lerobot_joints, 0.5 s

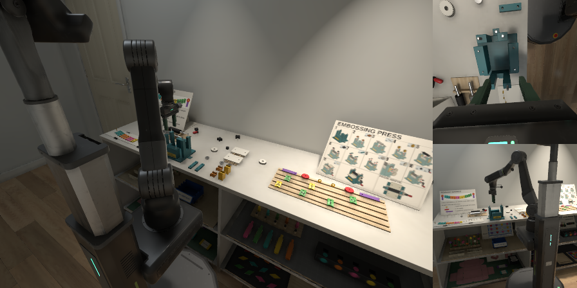R joints -45 27 84 0 69 134, 438 286 189, 0 1 -100, -100 0 0, 57. Torso joints 401. Base. Camera -310 -474 654, 75 45 -49, 52 -85 1
{"j1.pos": -44.8, "j2.pos": 26.7, "j3.pos": 84.1, "j4.pos": 0.5, "j5.pos": 68.7, "j6.pos": 134.5, "grip.pos": 52, "t1.pos": 400.8, "forward.pos": 0.0, "left.pos": 0.0, "turn_left.pos": 0.0}

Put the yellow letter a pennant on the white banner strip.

{"j1.pos": -31.3, "j2.pos": 20.5, "j3.pos": 93.5, "j4.pos": 0.3, "j5.pos": 65.7, "j6.pos": 121.0, "grip.pos": 52, "t1.pos": 400.8, "forward.pos": 0.0, "left.pos": -0.2, "turn_left.pos": 0.0}
